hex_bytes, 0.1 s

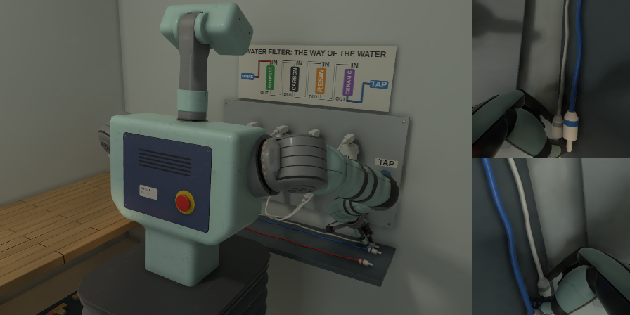R 466 640 1168, 49 84 -22, 45 -2 89, 16, tips 13 19 105, 13 60 106, 6 36 62. L -35 640 1493, -21 83 51, -85 10 -52, 16, tips 12 -19 105, 13 -60 106, 5 -36 63. Camera 1433, 0 28 96, 100 -1 0

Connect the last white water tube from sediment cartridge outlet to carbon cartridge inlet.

800800800800800800E7180080080080080080080080080080E8037F77A17EE774E6E7FD7F1803800800800800800800
